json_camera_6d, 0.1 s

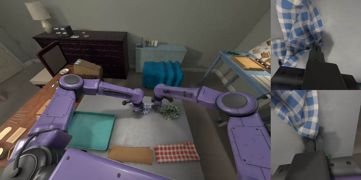R 166 138 745, 0 66 75, 11 -74 66, 7. L 12 172 711, 0 66 75, -15 74 -66, 2. Base. Camera 669, 0 -66 -75
{"right": {"position": [0.166, 0.138, 0.745], "rotation": [-0.994, -0.082, 0.073, 0.110, -0.745, 0.658], "gripper": 0.007}, "left": {"position": [0.012, 0.172, 0.711], "rotation": [0.989, 0.109, -0.102, -0.149, 0.739, -0.657], "gripper": 0.002}, "base": [0.000, 0.000, 0.000]}

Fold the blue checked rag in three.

{"right": {"position": [0.165, 0.117, 0.720], "rotation": [-0.994, -0.083, 0.075, 0.112, -0.746, 0.656], "gripper": 0.007}, "left": {"position": [0.008, 0.149, 0.690], "rotation": [0.989, 0.109, -0.102, -0.149, 0.739, -0.657], "gripper": 0.000}, "base": [0.000, 0.000, 0.000]}
